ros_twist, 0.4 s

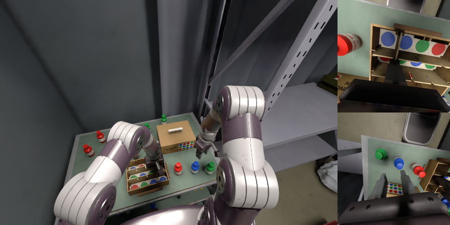R 365 -290 201, 0 0 -100, -36 93 0, 38. L 406 -43 75, -1 -1 -100, -2 100 -1, 2. Base. Camera 22 -23 877, 70 -18 -69, -25 -97 0

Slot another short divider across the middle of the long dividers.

right_twist: {linear: {x: 0.001, y: 0.001, z: 0.000}, angular: {x: 0.00, y: 0.00, z: 0.00}}
right_gripper: {position: 0.038}
left_twist: {linear: {x: 0.001, y: 0.004, z: 0.058}, angular: {x: 0.00, y: 0.00, z: 0.11}}
left_gripper: {position: 0.015}
cmd_vel: {linear: {x: 0.000, y: 0.000}, angular: {z: 0.000}}
